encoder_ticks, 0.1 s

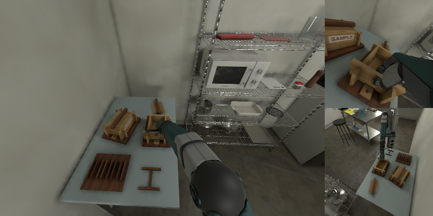R joints -80 49 77 14 24, 153 716 955, -22 13 -97, 47 88 1, 7, tips 15 34 124, 21 56 126, 4 56 125. Torso joints 649. Base. Head 65 41. Camera -24 249 1609, 32 68 -66, 90 -43 0
1133,2604,2922,2209,2318,7,15,34,124,21,56,126,4,56,125,649,0,0,2048,2785,2518

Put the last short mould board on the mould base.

1133,2613,2924,2198,2318,0,16,52,118,20,43,121,4,50,123,649,0,0,2048,2784,2518
